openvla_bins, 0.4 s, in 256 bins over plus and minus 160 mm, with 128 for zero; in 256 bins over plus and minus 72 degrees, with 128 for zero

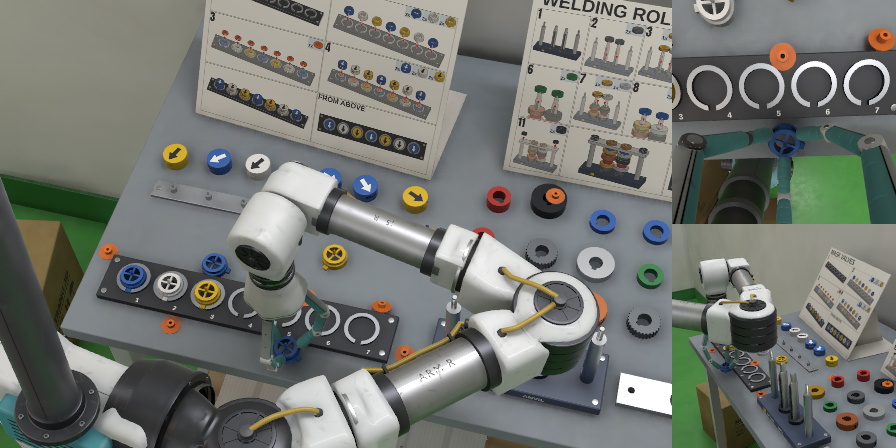R -73 174 1611, 5 55 83, 68 60 -43, 30, tips 0 -20 199, 19 11 199, -18 11 199. Base. Camera 1468, -4 -56 -83

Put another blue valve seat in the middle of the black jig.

102 89 133 131 162 180 21 128 128 128 128 128 128 128 128 128 128 128 128
